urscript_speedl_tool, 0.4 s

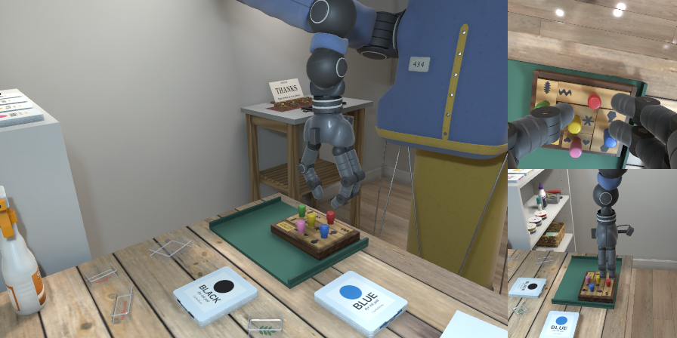R 144 338 744, 3 100 -3, 68 -4 -74, 36, tips 0 -30 177, 15 28 178, -15 29 178. Camera 441, -2 34 94, 100 5 0

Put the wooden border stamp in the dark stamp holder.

speedl(in_tool([-0.001, 0.006, -0.143, 0.00, 0.00, 0.00]), a=5)
rq_move(188)
set_thumb([0.000, 0.000, 0.000])
set_index([0.000, 0.000, 0.000])
set_middle([0.000, 0.000, 0.000])
